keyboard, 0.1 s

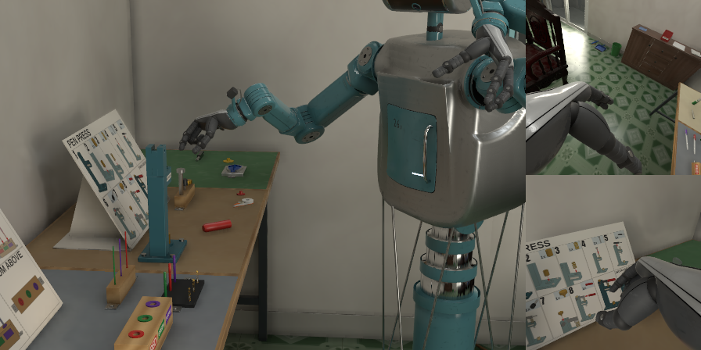R -191 434 1932, -54 67 -51, -68 2 74, 26, tips 15 18 124, 15 75 125, 7 44 74. L 355 187 1330, -71 62 -32, -61 -33 72, 96, tips 15 12 123, 21 -106 124, 4 -106 125. Base. Camera 628, 0 25 97, 100 0 0

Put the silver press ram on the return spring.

R> d3 f7 w23 e3 x1
